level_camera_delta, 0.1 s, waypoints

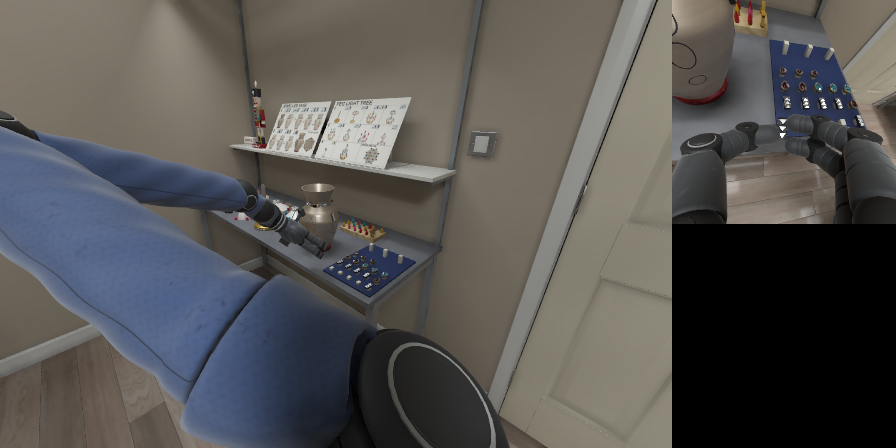R -60 446 818, 63 71 32, 59 -18 -79, 7, tips 0 -17 159, 15 12 160, -15 12 160. Base. Head -72 22. Camera 1284, 0 38 92, 100 0 0

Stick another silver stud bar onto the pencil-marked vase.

R412488570530508459493t500506497i500495498m500495497 B500500500 E505501
